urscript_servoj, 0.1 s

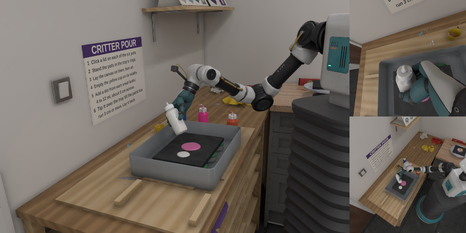R joints 17 32 108 41 -86 96, 532 -310 180, 35 75 -56, 44 -66 -61, 42, tips 15 16 125, 21 72 126, 4 73 126, -12 68 121, -28 66 109. Torso joints 445. Base. Camera 847 756 568, -27 -91 -32, -95 30 -4
servoj([0.2899, 0.5508, 1.8784, 0.7157, -1.5052, 1.6839])
rq_move(145)
set_thumb([0.015, 0.016, 0.125])
set_index([0.021, 0.072, 0.126])
set_middle([0.004, 0.073, 0.126])
set_ring([-0.012, 0.068, 0.121])
set_little([-0.028, 0.066, 0.109])
set_torso([0.445])
set_base([0.000, 0.000, 0.0000])

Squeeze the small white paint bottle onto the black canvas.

servoj([0.2923, 0.6356, 1.7810, 0.6700, -1.3476, 1.5531])
rq_move(185)
set_thumb([0.017, 0.035, 0.122])
set_index([0.021, 0.061, 0.123])
set_middle([0.005, 0.065, 0.123])
set_ring([-0.012, 0.066, 0.121])
set_little([-0.027, 0.066, 0.109])
